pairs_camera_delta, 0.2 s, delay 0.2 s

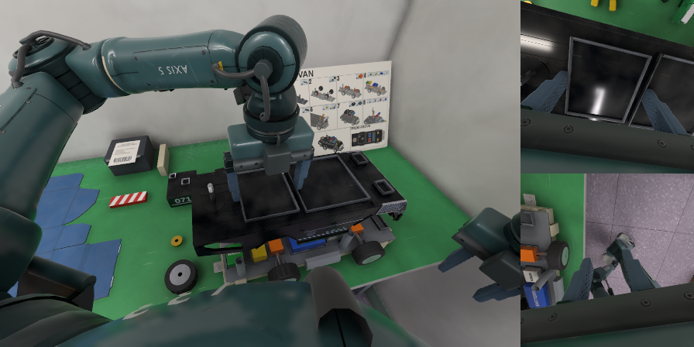R 327 168 335, 1 69 73, 55 60 -58, 42. L 13 23 366, 0 69 72, 97 -17 17, 102. Base. Head 16 46. Camera 512, 0 -70 -72

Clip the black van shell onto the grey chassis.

R: position x=+0 y=+0 z=+0 | L: position x=+21 y=+30 z=+5 rotation rx=-0.1 ry=+0.4 rz=-0.3 grip=-10 | base forward=+0 left=+0 turn_left=+0.0 | head pan=-0.1 tilt=+0.0
